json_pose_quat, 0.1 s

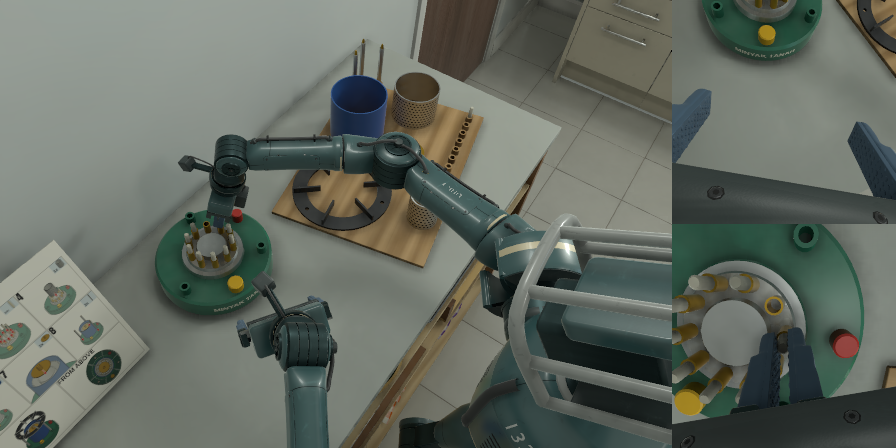R 627 -429 120, 25 0 -97, -4 -100 -1, 9. L 461 -142 260, 27 -59 -76, -91 -42 0, 110. Base. Camera 358 297 1127, 2 -59 -81, -100 -6 2
{"right": {"position": [0.627, -0.429, 0.120], "rotation": [0.001, -0.992, 0.021, -0.125], "gripper": 0.009}, "left": {"position": [0.461, -0.142, 0.260], "rotation": [0.189, 0.791, -0.503, 0.293], "gripper": 0.110}, "base": [0.000, 0.000, 0.000]}

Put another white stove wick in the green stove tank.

{"right": {"position": [0.628, -0.429, 0.117], "rotation": [-0.002, -0.992, 0.021, -0.122], "gripper": 0.024}, "left": {"position": [0.462, -0.142, 0.260]}}
